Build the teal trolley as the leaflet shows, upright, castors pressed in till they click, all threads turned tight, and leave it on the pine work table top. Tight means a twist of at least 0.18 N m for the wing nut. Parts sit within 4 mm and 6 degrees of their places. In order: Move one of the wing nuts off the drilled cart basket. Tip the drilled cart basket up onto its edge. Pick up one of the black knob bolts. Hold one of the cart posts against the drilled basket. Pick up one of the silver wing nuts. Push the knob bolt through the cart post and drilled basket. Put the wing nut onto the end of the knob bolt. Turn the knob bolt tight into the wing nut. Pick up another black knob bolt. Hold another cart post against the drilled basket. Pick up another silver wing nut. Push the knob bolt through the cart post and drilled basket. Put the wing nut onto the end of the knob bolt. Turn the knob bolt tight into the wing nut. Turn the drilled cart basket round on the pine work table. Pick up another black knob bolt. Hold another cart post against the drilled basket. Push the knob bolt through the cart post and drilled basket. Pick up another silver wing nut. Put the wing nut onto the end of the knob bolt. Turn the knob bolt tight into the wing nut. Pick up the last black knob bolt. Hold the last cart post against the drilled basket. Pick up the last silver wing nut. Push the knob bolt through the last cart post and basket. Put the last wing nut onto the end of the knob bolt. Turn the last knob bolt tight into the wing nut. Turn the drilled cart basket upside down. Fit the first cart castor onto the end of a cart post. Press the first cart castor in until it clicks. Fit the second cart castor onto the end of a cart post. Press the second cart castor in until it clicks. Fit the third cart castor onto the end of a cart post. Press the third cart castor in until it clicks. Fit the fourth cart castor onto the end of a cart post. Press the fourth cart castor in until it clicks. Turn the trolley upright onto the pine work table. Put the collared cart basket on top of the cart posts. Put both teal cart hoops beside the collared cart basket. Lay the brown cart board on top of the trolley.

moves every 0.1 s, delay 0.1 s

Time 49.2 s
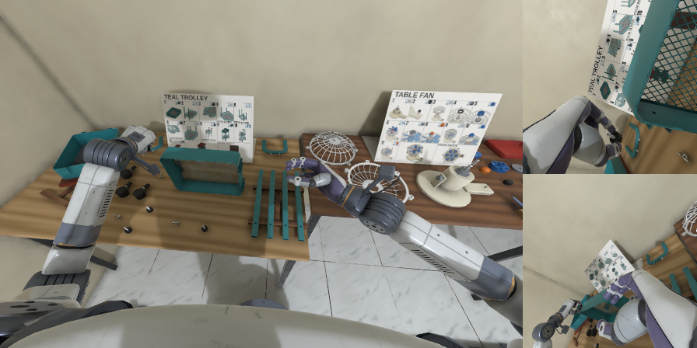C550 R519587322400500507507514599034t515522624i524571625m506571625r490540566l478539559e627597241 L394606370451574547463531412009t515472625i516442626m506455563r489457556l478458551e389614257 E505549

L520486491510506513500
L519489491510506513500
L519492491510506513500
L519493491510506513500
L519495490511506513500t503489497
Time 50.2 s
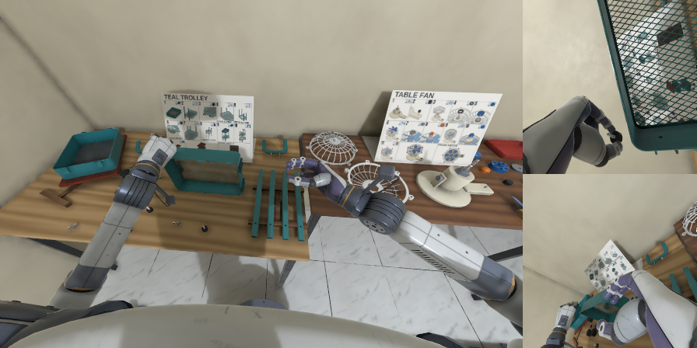C550 R519587322400500507507514599034t515522624i524571625m506571625r490540566l478539559e627597241 L414596361442521579428533439009t517472625i516441626m506455563r489457556l478458551e394621239 E505549

L518501489510508513500
L518502489509508513500t500489497
L517502490509508513500
L517502490510508512500
L517501490509509513500
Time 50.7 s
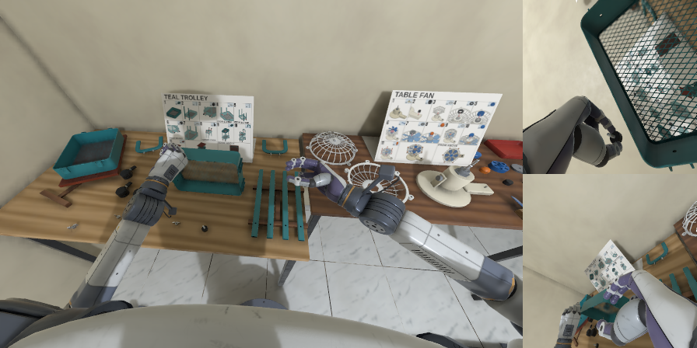C550 R519587322400500507507514599034t515522624i524571625m506571625r490540566l478539559e627597241 L425595355453493588413523455009t516472625i516441626m506455563r489457556l478458551e398624229 E505549

L517500491509509513500
L513500493507507510500
hold
hold
L500500500500501500500
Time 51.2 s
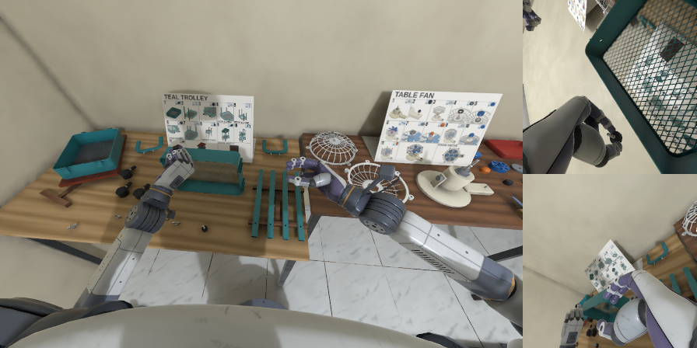C550 R519587322400500507507514599034t515522624i524571625m506571625r490540566l478539559e627597241 L431595352465476591406512467009t516472625i516441626m506455563r489457556l478458551e401625224 E505549

hold
hold
L507500496503504505500
L514499493507508511500
L517497492509509513500
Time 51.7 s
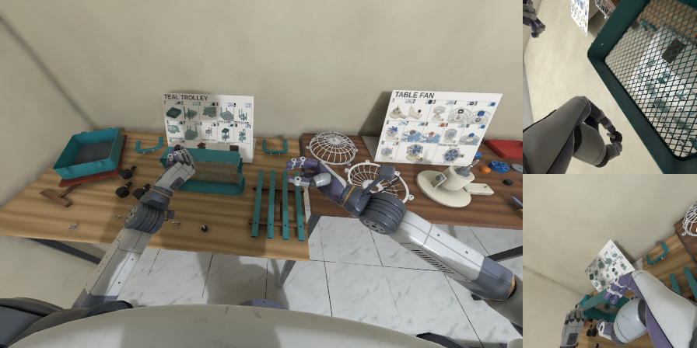C550 R519587322400500507507514599034t515522624i524571625m506571625r490540566l478539559e627597241 L434595351471471591404508473009t516472625i516441626m506455563r489457556l478458551e400624223 E505549

L517496492509510513500
L516496492508511513500
L516495493508511513500
L516493493507511513500
L516492493507511513500
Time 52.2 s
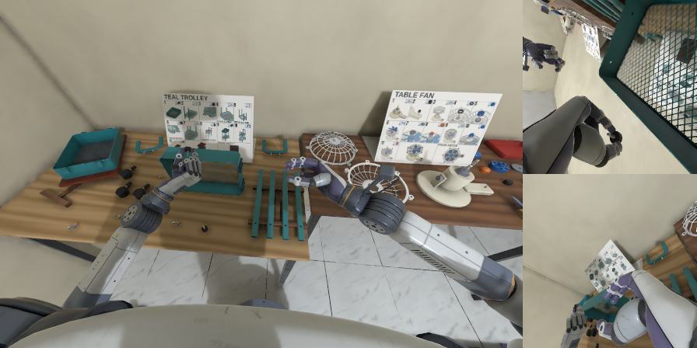C550 R519587322400500507507514599034t515522624i524571625m506571625r490540566l478539559e627597241 L444592346498453588401487491009t516472625i516441626m506455563r489457556l478458551e396621224 E505549

L516491494508511512500
L515491495507511512500
L516491495507512512500
L516491494507512512500
L516490495507511512500
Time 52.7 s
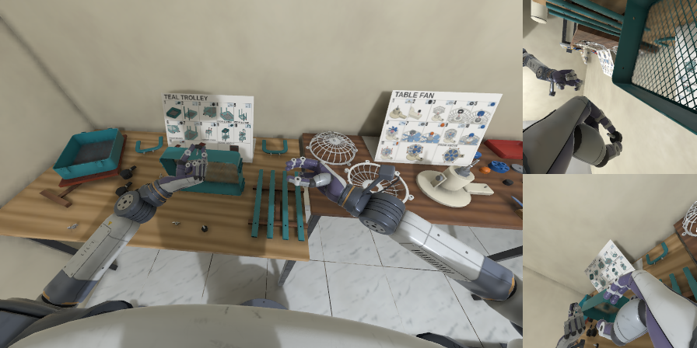C550 R519587322400500508507514599034t515522624i524571625m506571625r490540566l478539559e627597241 L454586342528445578407464509009t516472625i516441626m506455563r489457556l478458551e386614231 E505549

L517490495507511513500
L517490495507512513500
L517491495507512512500
L517492495507512512500
L517492495507512512500
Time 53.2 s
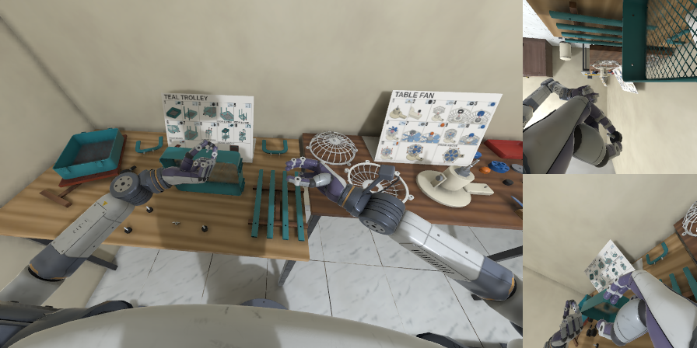C550 R519587322400500508507514599034t515522624i524571625m506571625r490540566l478539559e627597241 L464581339557445561421442521009t516472625i516441626m506455563r489457556l478458551e378605242 E505549

L518493495507512512500
L518494494507512512500
L518495494507511512500
L519496494508511513500
L520498494508511513500
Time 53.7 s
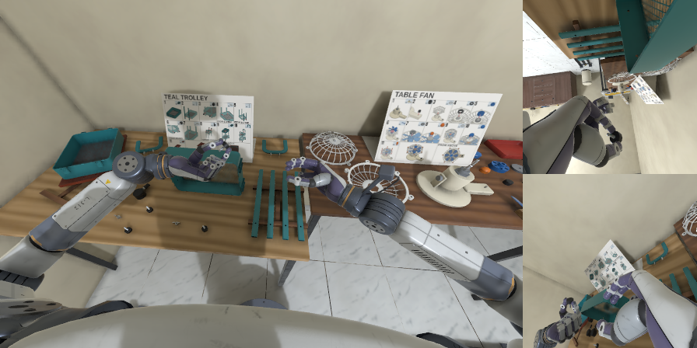C550 R519587322400500508507514599034t515522624i524571625m506571625r490540566l478539559e627597241 L475578335579454540442423526009t516472625i516441626m506455563r489457556l478458551e375597256 E505549

L521500494507511513500
L521502493507511513500
L520503493507511512500
L521505492508510512500
L522506491508510513500
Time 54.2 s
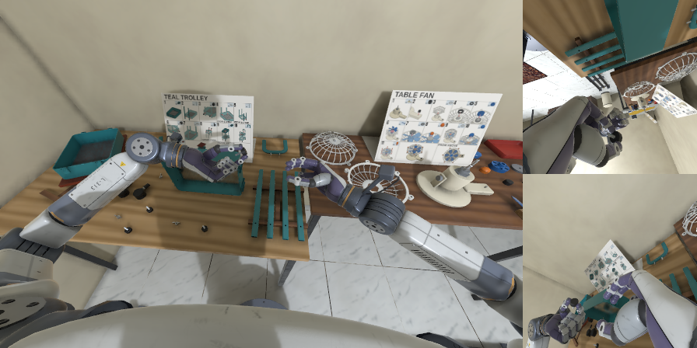C550 R519587322400500508507514599034t515522624i524571625m506571625r490540566l478539559e627597241 L488580330595472514470407523009t516472625i516441626m506455563r489457556l478458551e379594272 E505549

L523507491508510513500
L523509491508509513500
L522510491507508513500
L520509491507507512500
L515506494505505508500
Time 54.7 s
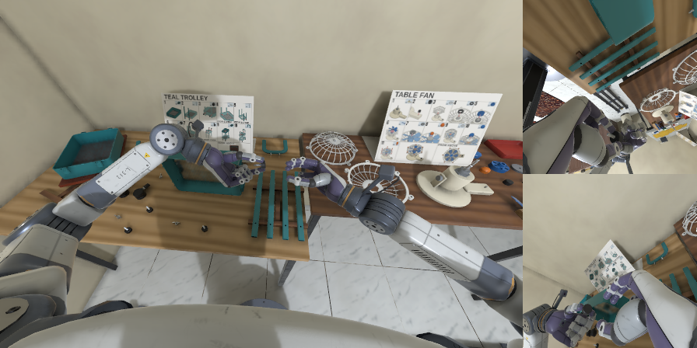C550 R519587322400500508507514599034t515522624i524571625m506571625r490540566l478539559e627597241 L499585325600493497494401513009t516472625i516441626m506455563r489457556l478458551e386592283 E505549

L509504496503504505500
L504502498
hold
hold
R497500500500500499500
R494499501500499498500e498500507
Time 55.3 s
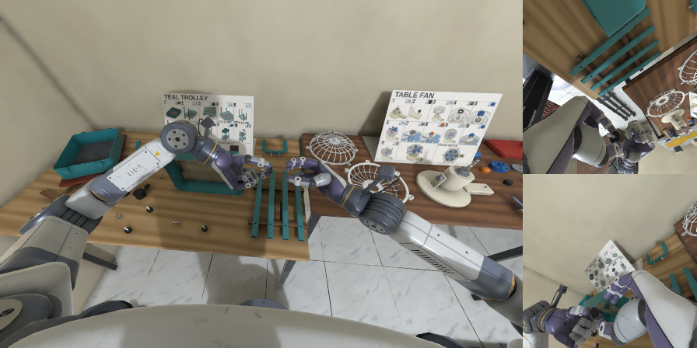C550 R519587322400500507507514599034t515522624i524571625m506571625r490540566l478539559e627597241 L503587323600500492501400509009t516472625i516441626m506455563r489457556l478458551e390591288 E505549

R489498502500499498500e496501513
R485497503500499497500e493505516
R484497502500498497500e490508516
R485498502e490509513
R487500501
